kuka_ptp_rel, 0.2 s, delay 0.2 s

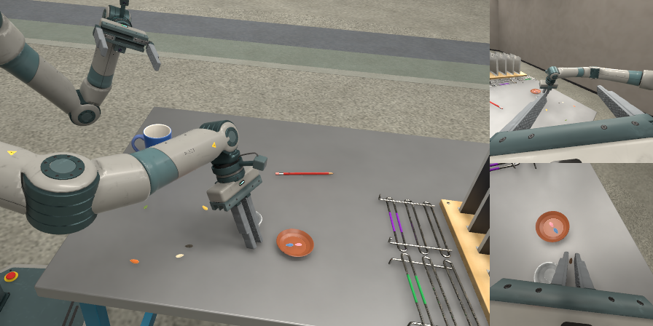R joints 79 16 -91 70 56 -84 -86, 800 -145 18, 35 -26 -90, -60 -80 0, 15. L joints 19 25 25 134 -77 86 2, 471 208 303, 37 -93 -9, -84 -37 38, 128. Torso joints 724. Camera 736 -791 703, 4 81 -58, 100 -1 6

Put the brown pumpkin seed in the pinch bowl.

R: PTP_REL {A1 -0.11, A2 -0.20, A3 -0.04, A4 -0.39, A5 -0.06, A6 0.16, A7 -0.12}
L: PTP_REL {A1 0.03, A2 -0.01, A3 -0.06, A4 -0.08, A5 -0.05, A6 0.01, A7 -0.04}
